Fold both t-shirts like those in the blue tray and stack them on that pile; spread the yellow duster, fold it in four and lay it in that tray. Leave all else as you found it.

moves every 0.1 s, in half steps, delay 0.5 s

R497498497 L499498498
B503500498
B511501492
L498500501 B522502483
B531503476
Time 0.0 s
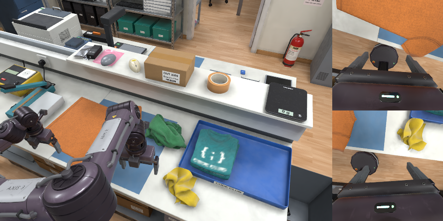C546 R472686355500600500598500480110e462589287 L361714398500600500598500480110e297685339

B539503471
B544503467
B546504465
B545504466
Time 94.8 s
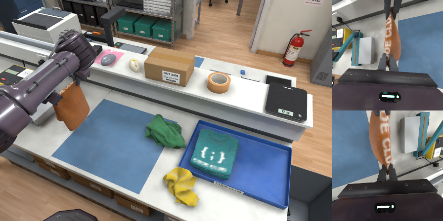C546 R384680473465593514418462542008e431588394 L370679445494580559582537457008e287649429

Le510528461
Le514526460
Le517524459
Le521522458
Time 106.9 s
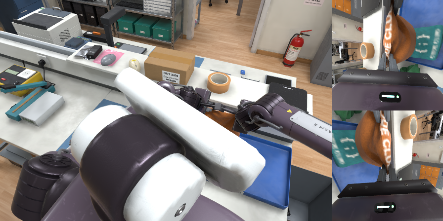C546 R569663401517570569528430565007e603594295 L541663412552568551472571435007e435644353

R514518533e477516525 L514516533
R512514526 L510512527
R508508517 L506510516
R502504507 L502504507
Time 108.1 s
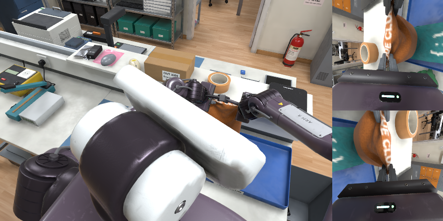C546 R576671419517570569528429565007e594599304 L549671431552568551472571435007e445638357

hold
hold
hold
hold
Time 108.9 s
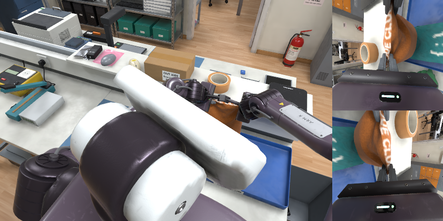C546 R577671419517570569528429565007e594599304 L549671431552568551472571435007e445638357

hold
hold
hold
hold
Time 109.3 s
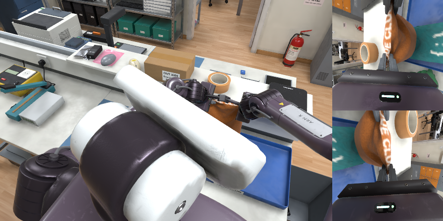C546 R577671419517570569528429565007e594599304 L549671431552568551472571435007e445638357

hold
R499500496 L499500498
R499508496 L499508496502500500500
R498518493502500499500 L500518492504500499500
R497526489504500499500 L499526487504502499500
R498530485504500499500 L498530485504502499500
R497532481504500499500 L496530483505500497500
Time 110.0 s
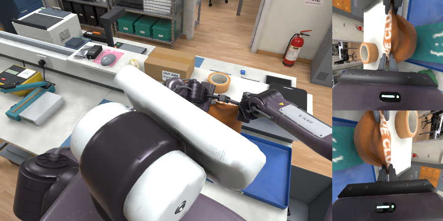C546 R577671419517570569528429565007e594599304 L549671431552568551472571435007e445638357

R493528478507500498500 L493528478505500497500
R487528470 L488528468505500497500
R485528463504500499500 L483528463505500497500
R481530460505500497500 L481528460504500499500
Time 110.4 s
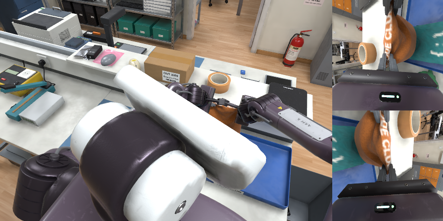C546 R576675418517569570528428564007e595601303 L549675430553567552472572437007e444640356

R482530458505500497500e506508493 L481530460504500499500
R483530461 L483532463
R486532465 L484534465
R486536467 L484534467
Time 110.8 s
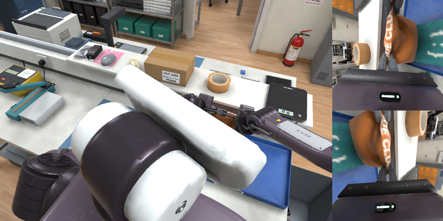C546 R575682414518566572527426561007e597605301 L548681425554564555473575439007e439644353

R486536467500500502500 L486538467
R484538467498500501500 L485538469498500501500
R486538467498500501500 L485538469
R485538469498500501500 L487538470498500501500
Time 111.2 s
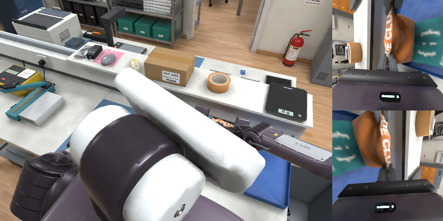C546 R571689405519564574525424559007e599607298 L544688417555562556474576441007e432648350

R489538472496500501500 L487538470496500501500
R488538474495500503500e490516506 L489538472495500503500
R488538474495500503500e490514506 L490538475495500503500
R488540474495500503500e491518504 L489540477495500503500
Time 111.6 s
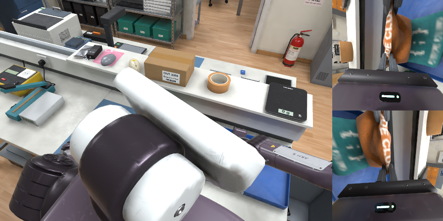C546 R568697399519565574526424560007e600610297 L541697410554563556474576440007e428650347

R490542475493500502500 L488542476495500503500
R490544475493500504500 L489544477493500502500
R491542477493500504500 L489544477491502504500
R491540479493500504500 L491540477493502504500
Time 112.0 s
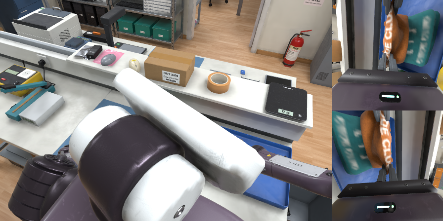C546 R566706393518567572527427562007e599614296 L539705404553565554473574438007e426652344

R490536483493500502500 L492534482493500504500
R493528486493500502500 L494530484493500502500
R495520486495500503500 L494522490495500503500
R498510491 L496512493
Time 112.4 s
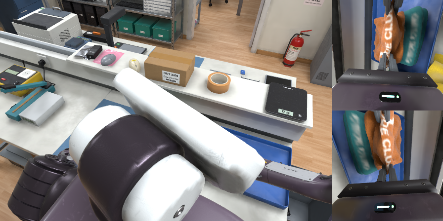C546 R563715388516571568529430566007e598618296 L536715400552569551472570435007e425654341

R499504496
hold
R499498498498500500500
hold
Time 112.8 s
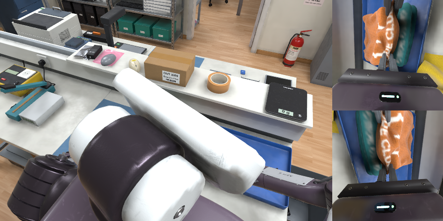C546 R562724384514575564530435570007e596622296 L535723396551573546470565431007e426655340

hold
R499500496 L499500496
R498502493 L498502491
R497504489 L495504488
